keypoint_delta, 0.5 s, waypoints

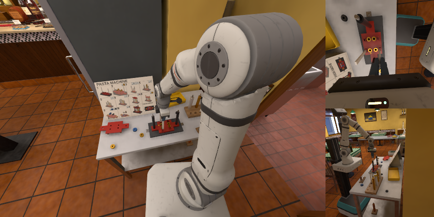R 4 549 405, 0 100 0, 21 0 -98, 5. Base. Camera 721, 0 75 66, 100 0 0

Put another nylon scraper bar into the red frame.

R498515499500500495498500504 B500500500
